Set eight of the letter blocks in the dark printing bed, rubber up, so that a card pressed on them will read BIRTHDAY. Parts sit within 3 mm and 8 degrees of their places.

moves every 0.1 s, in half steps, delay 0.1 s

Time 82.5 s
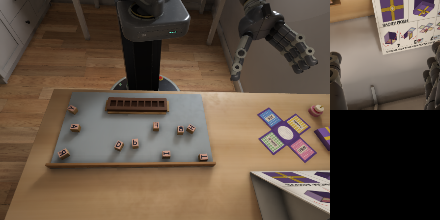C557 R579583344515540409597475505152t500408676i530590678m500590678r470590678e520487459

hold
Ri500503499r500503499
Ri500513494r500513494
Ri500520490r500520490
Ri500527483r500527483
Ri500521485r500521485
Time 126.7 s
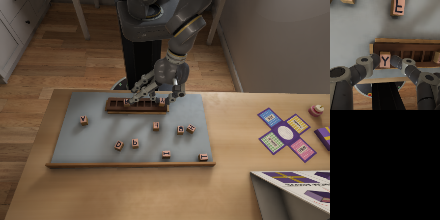C557 R509634352485598486401484497016t500479675i530614666m500519678r470606671e548502431

R504502496
R502502498495500494500
R496504502491500487500
R492504505488500483500
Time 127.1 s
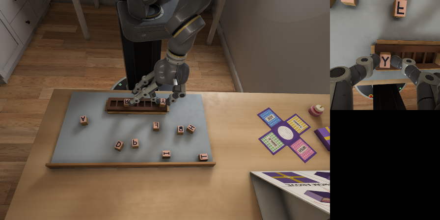C557 R509635352488598484401487498016t500479675i530614666m500519678r470606671e547502431

R492504505488500483500
R494502505491500489500
hold
R500500500500500500500
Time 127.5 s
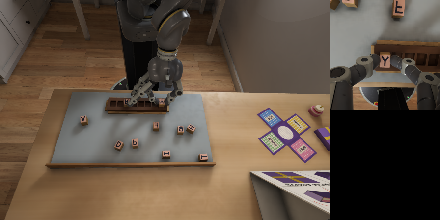C557 R508635352498597477400497498016t500479675i530614666m500519678r470606671e532493429

hold
R500500500
Rm500496499
Rt500501500m500498500
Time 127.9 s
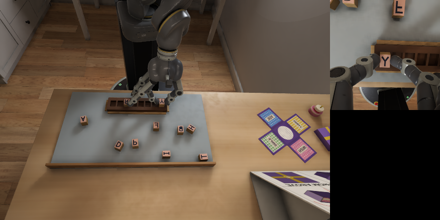C557 R508635352497597477400497498016t500479675i530614666m500519678r470606671e532493429

Rt500499500m500501500
Rt500498500m500502500
Rt500497500m500503500
Rt500497500
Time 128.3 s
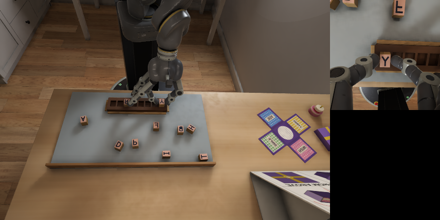C557 R508635352497597477400497498020t500478676i530614666m500521678r470606671e532493429

Ri500503497r500506496
Rt500498500i500507494m500501500r500512492
R500498500t500496500i500508493m500504500r500514491
R500488500t500493500i500507494m500507500r500511492
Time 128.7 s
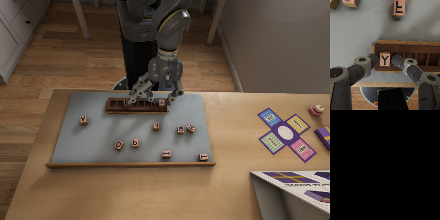C557 R508635352497597477400497498025t500475676i530618662m500523678r470614665e532493429

R500476500r500507494
R500468500i500503498r500504496
R499470494r500503497
R502482476498496500500
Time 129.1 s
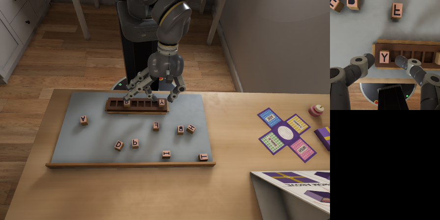C557 R508630352497597477400497498037t500469676i530624657m500529678r470623658e532492433

R503494453496492500500
R505500429492488501500
R507500413490484499500
R507500405488482497500
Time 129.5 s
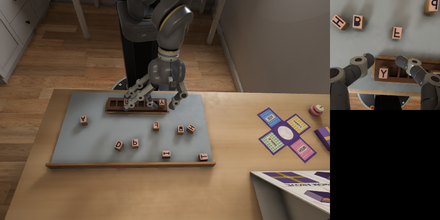C557 R509628340499596473400496491038t500469676i530625657m500529678r470624657e532493428

R506500399488482497500
R506498397488482497500
R508498399488482497500
R505498411487484495500
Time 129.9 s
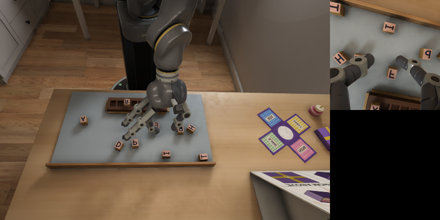C557 R511629318505594466403496477038t500469676i530625657m500529678r470624657e529496413

R505498427489486495500
R503498453492492497500
R502500480
R501502494
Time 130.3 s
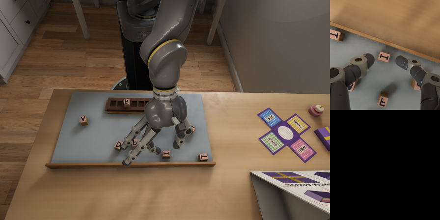C557 R512629304510592461405497470038t500469676i530625657m500530678r470624657e526500402

R500502498498498500500
R500502500
hold
hold
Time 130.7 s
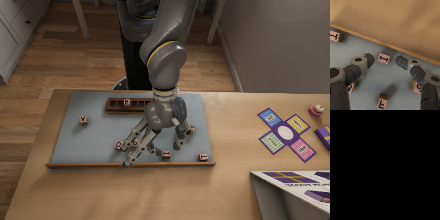C557 R512629304510591460405497469038t500469676i530625657m500530678r470624657e525500402

hold
R500520500
R500538502500502500500
R498540500
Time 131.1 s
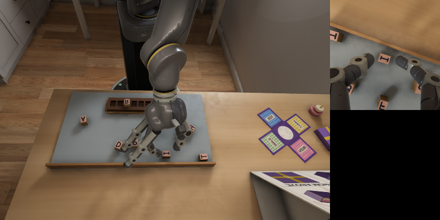C557 R512633304510591460405497470038t500469676i530625657m500530678r470624657e525501399

R500530500t500504500m500495500
R500518502t500508500m500493500
R500510500t500503499i500499501m500495498r500498502
R500504500t500502500i500500499m500497500r500501500
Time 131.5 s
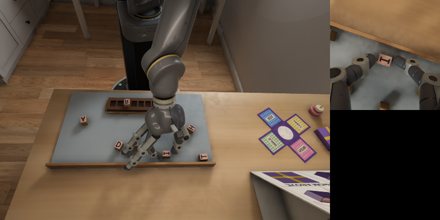C557 R512638304509591460405497470029t500473676i530625657m500525678r470624657e525503396

R500502500t500505500m500496500
R500502500t500504501
R500502500t500499500i500503497m500499500
Rt500501499i500503497m500495498r500497502
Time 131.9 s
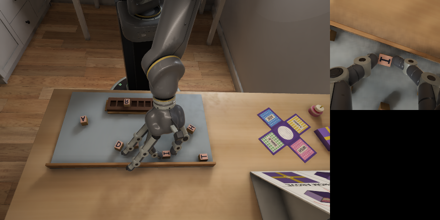C557 R512638304510591460405497470025t500475676i530620661m500523678r470625657e525503396

Rt500503499i500499500m500494498r500494505
Ri500498502m500494498r500493506
Rt500504499i500498502r500492506
R500498500i500499500r500492506
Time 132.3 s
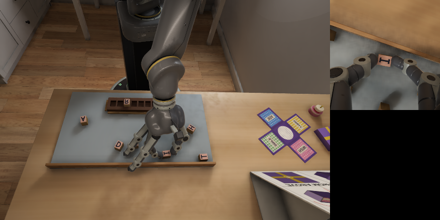C557 R512639304510591460405497470023t500475676i530616665m500521678r470619662e525503396

R500486500i500499501r500492506
R498470502500502500500i500498502r500492505
R491456511500510500500i500496503
R482452522502522502500i500499501
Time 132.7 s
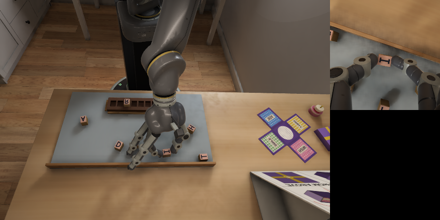C557 R511633305508591460404497473023t500475676i530613667m500521678r470607670e525501400

R468466541504540502500i500499500m500495499r500498501e548496556
R453484557506558503500e572512555
R446494564506568503500e589530549
R440496566506572503500t500504499i500495503
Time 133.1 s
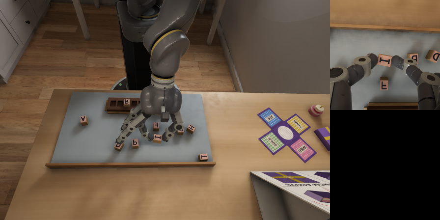C557 R503628314495593462400496505023t500475676i530612667m500521678r470606670e534500409

R438500568506574503500
R438500568508574503500i500494503
R436500569508574503500
R434502567508576501500
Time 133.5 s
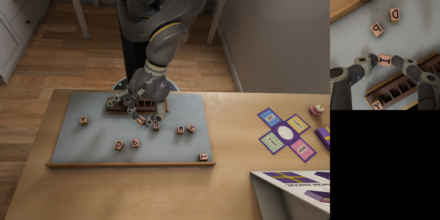C557 R489627330476594476418494557023t500475676i530606670m500522678r470605671e553511417

R434502567508576499500
R434502567508572499500
R442502560508564497500
R451504549506554497500
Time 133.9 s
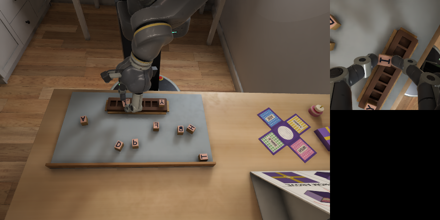C557 R475627345469595496461491591023t500475676i530605671m500522678r470605671e563524413

R467514531504534500500
R485522516504516500500
R496522504
R498518500
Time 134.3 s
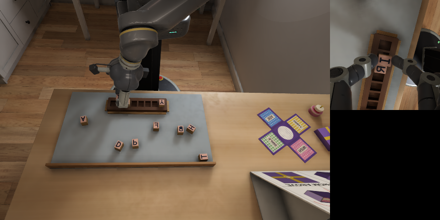C557 R470631351471595505482489598023t500475676i530605671m500522678r470605671e563530404

R498510500
R500504500
hold
hold
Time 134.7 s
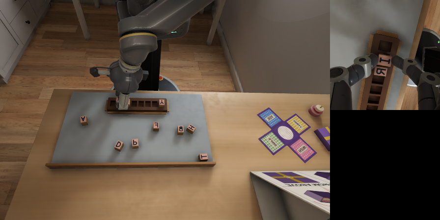C557 R469633351471595505481489598023t500475676i530605671m500522678r470605671e563531404

R500500498500502500500
R500502498498504500500
R500504498
R500504500
R500504500
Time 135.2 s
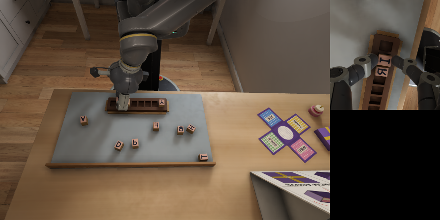C557 R469633351471595505483490598023t500475676i530605671m500522678r470605671e563532403

hold
R498500498
R496502496500500502500
R500504498497500506500
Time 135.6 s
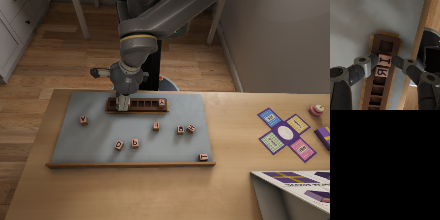C557 R469634350470595505483490598023t500475676i530605671m500522678r470605671e563532403

R504506502491500511500
R507506505485500516500
R507506505485500516500
R504504504491500511500
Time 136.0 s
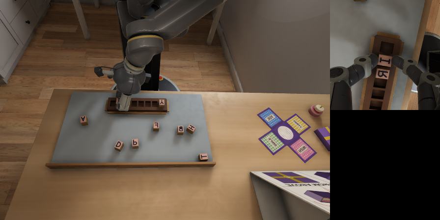C557 R470635351463593499484495599023t500476676i530605671m500522678r470605671e569537408

hold
hold
hold
Rt500503499m500495499
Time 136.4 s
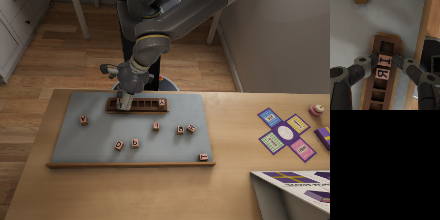C557 R470635351459591496484498599023t500476676i530605671m500522678r470605671e572541412

Rt500501500m500498500
Rt500499500m500501500
Rt500498500m500502500
Rt500496500m500503500
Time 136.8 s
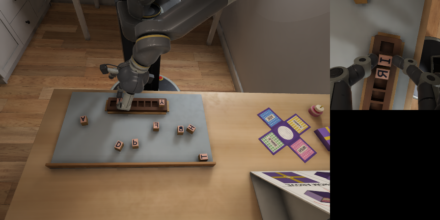C557 R470635351459591496484498599024t500475676i530605671m500523679r470605671e572541412

hold
Ri500508495m500502500r500508495
Ri500512493r500513492
R500498500t500497500i500512492m500503500r500513491
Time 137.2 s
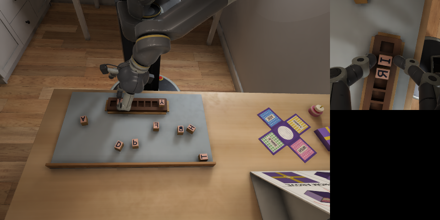C557 R470635351459591496484498599031t500472676i530607670m500526679r470607670e572541412

R500486500i500510492r500510492
R500474500t500498500i500508494
R498470500i500506495r500506494
R492470497r500503497
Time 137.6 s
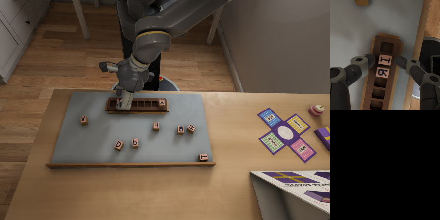C557 R470632351459591495484498599036t500469676i530621659m500528679r470618663e572539413

R472482483502498500500r500503497
R449494467502496498500i500503497r500503497
R418500446500492498500i500503497r500504497
R397500436500490498500i500503497
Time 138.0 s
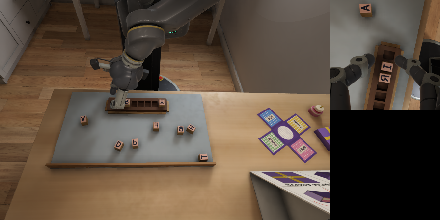C557 R464628347460591496483497598036t500469676i530620661m500528679r470617664e567536407

R402498439500490498500r500505496
R419498450498492500500i500503497r500505496
R451500469498494500500i500503497r500505496
R479502486i500503497
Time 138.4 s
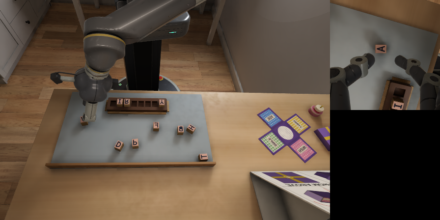C557 R443628334461592494476497597036t500469676i530617663m500528679r470621660e550531387

R496502496
R500502500i500506495
Ri500506495
hold
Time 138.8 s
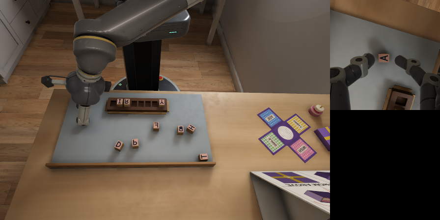C557 R441629333462592493475497597036t500469676i530616665m500528679r470624657e548531384

Ri500505496
Ri500505496
R500504500i500505496
R500522500i500504496
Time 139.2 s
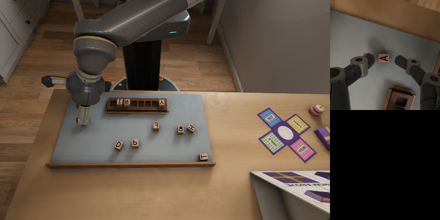C557 R441629333461592492475497597036t500469676i530621661m500528679r470625657e548531384

R500538500
R500538500i500503497
R500528500t500505500i500503497m500494499
R502518502
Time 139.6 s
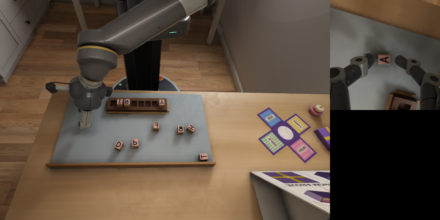C557 R441635333461592493475497597036t500469676i530621660m500528679r470625657e547534382

R500510500t500505500m500494500
R500506500t500505500m500495500
Rt500505500m500496500
R500502500t500501499m500498499
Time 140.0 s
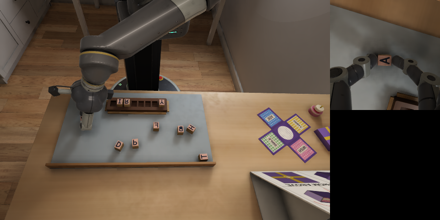C557 R441638333461592493475497597024t500475676i530620661m500522678r470625657e547535381

R500502500t500503499i500501499m500494498r500496503
Ri500498501r500493506
Rt500504499i500497503m500493498r500493506
Ri500498502r500492506
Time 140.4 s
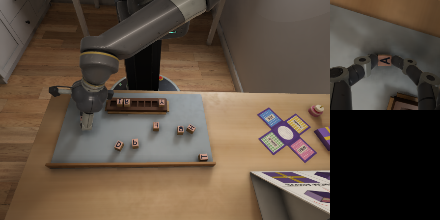C557 R441639333461592492475497597022t500476676i530616664m500521678r470620661e547535381

Ri500499500r500492506
R500498500r500493505
R500486500r500494504
R502472500
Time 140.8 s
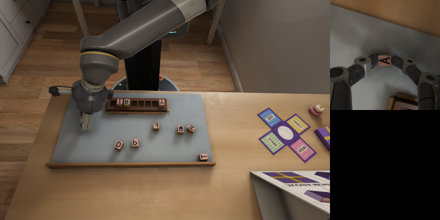C557 R441638333461592492475497597022t500476676i530611668m500521678r470612667e547535381

R517458504500502500500
R535452511502504498500i500505497m500494498r500497501
R564464520504508498500
R587480528506512497500
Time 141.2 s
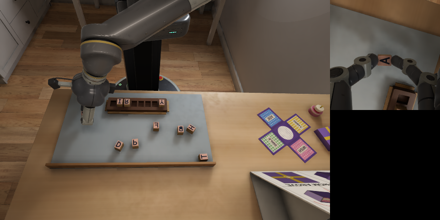C557 R446629334462592494477497597022t500476676i530611668m500521678r470606670e553532390

R604494532508512495500
R610500533507512493500
R610500533507514493500i500499500r500500501
R610502535509514493500
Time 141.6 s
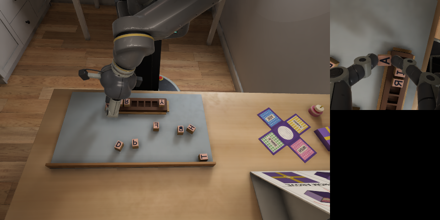C557 R466627340465594500484494599022t500476676i530614666m500521678r470606670e564535401

R610502535507512493500i500497502
R606502532507512493500i500494503
R593502529507512493500
R577506525506510495500
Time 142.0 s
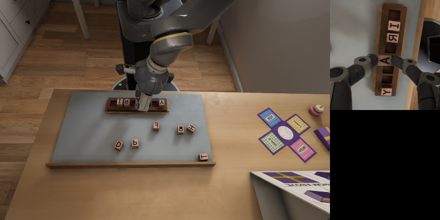C557 R490627348469595507493491599022t500476676i530610668m500521678r470606671e573538417

R548516515504506496500i500498501r500500499
R521522506
R504524500
R500518500
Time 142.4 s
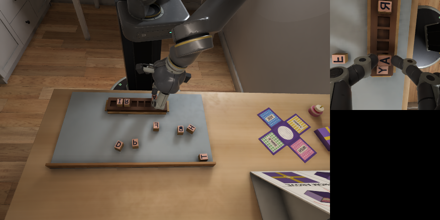C557 R502631351471595511498488599022t500476676i530605670m500521678r470605671e576541423

R500510502
hold
hold
hold
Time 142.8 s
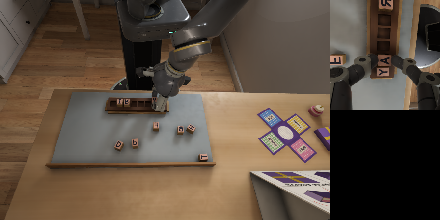C557 R502633352472595511498488599022t500476676i530605671m500521678r470606670e576541422

R502502498502500500500
R502506498
hold
R498502500
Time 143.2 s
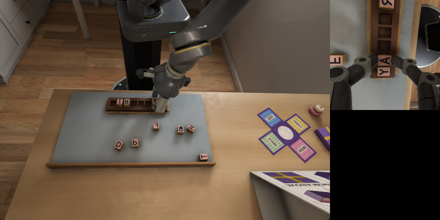C557 R502634351472595512498487599022t500476676i530605671m500521678r470606670e576542422

R496500498
R496502496
R498504498495500507500
R502506502489500513500
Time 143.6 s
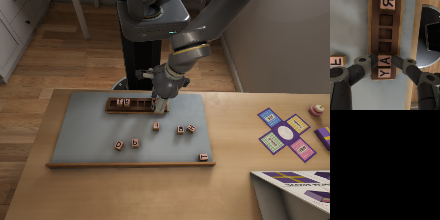C557 R501634351470595510498489599022t500476676i530605671m500521678r470606670e577543422

R509506505487500515500
R507506505487500515500
R502504504491500511500
Re503502514
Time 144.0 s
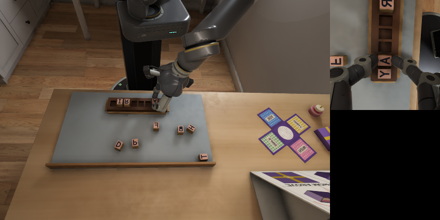C557 R502635352460592502499497600022t500476676i530605671m500521678r470606670e582552432

hold
hold
Rt500503499m500495499
Rt500501500m500498500
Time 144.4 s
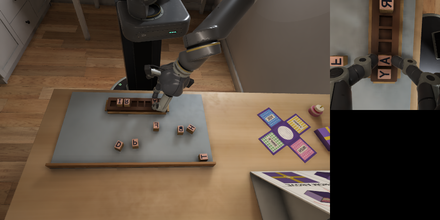C557 R502635352460592502499497600022t500476676i530605671m500521678r470606670e581551432

Rt500499500m500501500
Rt500498500m500502500
Rt500496500m500503500
Rm500503500
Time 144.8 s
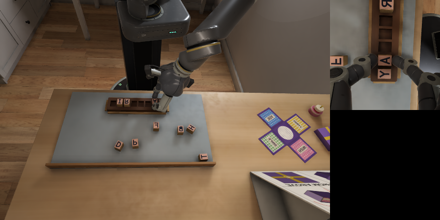C557 R502635352460592502499497600027t500474676i530605671m500524678r470606670e581551432

Ri500506497r500505497
Ri500511493r500511493
R500498500t500497500i500513491m500503500r500514490
R500488500i500512491r500511492
